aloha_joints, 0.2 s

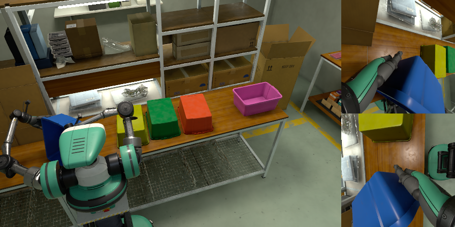R joints 134 11 -92 113 -93 86 51, 421 110 258, 76 51 -40, -2 -59 -80, 0, tips 65 96 80, 23 81 105, 5 86 111, -14 83 108, -32 68 91. L joints 101 58 -73 72 -53 90 -125, 539 240 257, -45 -82 -36, -70 7 71, 0, tips 65 -95 80, 23 -81 105, 5 -85 111, -13 -81 108, -32 -68 91. Torso joints 215. Base. Camera -886 -185 1401, 73 -21 -65, -29 -96 -3
[1.760, 1.018, -1.277, 1.249, -0.929, 1.578, -2.185, 0.00, 0.065, -0.095, 0.080, 0.023, -0.081, 0.105, 0.005, -0.085, 0.111, -0.013, -0.081, 0.108, -0.032, -0.068, 0.091, 2.337, 0.187, -1.602, 1.979, -1.622, 1.495, 0.892, 0.00, 0.065, 0.096, 0.080, 0.023, 0.081, 0.105, 0.005, 0.086, 0.111, -0.014, 0.083, 0.108, -0.032, 0.068, 0.091, 0.215, 0.000, 0.000, 0.000]

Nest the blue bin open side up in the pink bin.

[1.722, 0.879, -1.285, 1.161, -0.928, 1.485, -2.207, 0.00, 0.064, -0.095, 0.080, 0.023, -0.081, 0.105, 0.004, -0.079, 0.114, -0.013, -0.076, 0.108, -0.032, -0.068, 0.091, 2.324, 0.276, -1.713, 2.008, -1.746, 1.444, 0.831, 0.00, 0.065, 0.096, 0.080, 0.023, 0.081, 0.105, 0.006, 0.080, 0.115, -0.013, 0.081, 0.110, -0.032, 0.068, 0.091, 0.216, 0.000, 0.000, 0.000]
